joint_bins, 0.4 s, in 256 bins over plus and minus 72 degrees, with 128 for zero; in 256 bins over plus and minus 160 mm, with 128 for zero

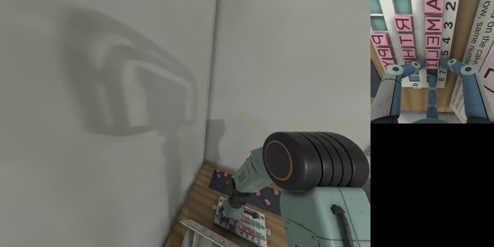R joints 6 27 121 1 22 -128, 395 -45 33, 2 -1 -100, -52 86 -2, 35, tips 0 -26 147, 23 14 146, -21 12 145. Torso joints 261. Base. Camera 65 203 742, 90 -7 -44, -7 -100 0

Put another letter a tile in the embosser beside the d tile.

128 124 128 128 132 128 66 128 127 128 128 128 129 126 129 129 128 128 128 128
